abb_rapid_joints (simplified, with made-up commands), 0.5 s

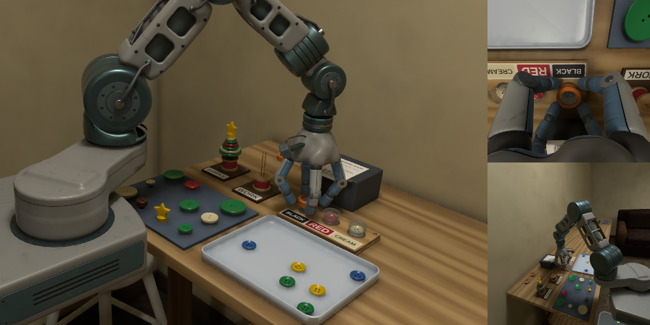R joints -27 55 31 105 2 43 -75, 551 -137 41, 0 0 -100, 69 72 0, 49, tips 0 -34 157, 34 0 157, 0 34 157, -34 0 157. Torso joints 567. Base. Camera -289 -740 560, 66 63 -40, 71 -70 6
MoveAbsJ [-27.3,55.1,31.0,105.5,1.8,42.9,-75.4], v10, fine, tool0;
g_MoveTo 49.1;
Set_thumb [0.0,-33.8,156.5];
Set_index [33.9,0.0,156.9];
Set_middle [0.0,34.2,157.2];
Set_ring [-33.6,0.0,157.0];
Set_torso [566.9];
Set_base [0.0,0.0,0.0];

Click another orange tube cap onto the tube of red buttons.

MoveAbsJ [-27.7,50.0,24.5,99.5,2.5,55.4,-70.8], v200, fine, tool0;
g_MoveTo 52.6;
Set_thumb [0.0,-35.3,157.2];
Set_index [35.3,0.0,156.9];
Set_middle [0.0,35.9,157.2];
Set_ring [-36.9,0.0,157.0];
Set_base [0.0,-0.2,0.0];
